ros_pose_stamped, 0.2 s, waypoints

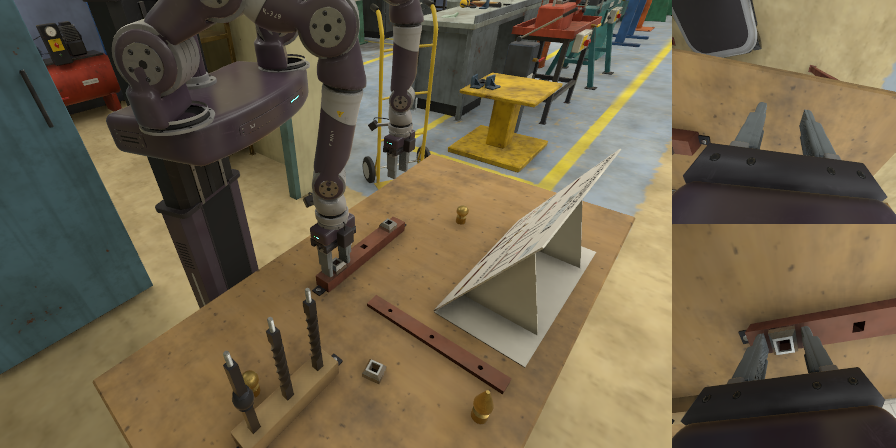R 309 -90 43, 1 1 -100, 33 94 1, 48. L 330 342 66, 0 -1 -100, 33 94 -1, 48. Base. Camera 588 -657 629, -35 72 -60, 92 40 -5
right_pose: {position: {x: 0.3087, y: -0.0900, z: 0.0435}, orientation: {x: 0.166, y: 0.986, z: 0.005, w: 0.003}}
right_gripper: {position: 0.0482}
left_pose: {position: {x: 0.3303, y: 0.3423, z: 0.0660}, orientation: {x: -0.170, y: -0.985, z: 0.004, w: 0.000}}
left_gripper: {position: 0.0482}
base: {forward: 0.0000, left: 0.0000, turn_left: 0.000}

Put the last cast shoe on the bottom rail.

right_pose: {position: {x: 0.3084, y: -0.0906, z: 0.0608}, orientation: {x: 0.166, y: 0.986, z: 0.005, w: 0.003}}
left_pose: {position: {x: 0.3303, y: 0.3423, z: 0.0660}, orientation: {x: -0.170, y: -0.985, z: 0.003, w: 0.000}}
base: {forward: 0.0000, left: 0.0002, turn_left: 0.000}
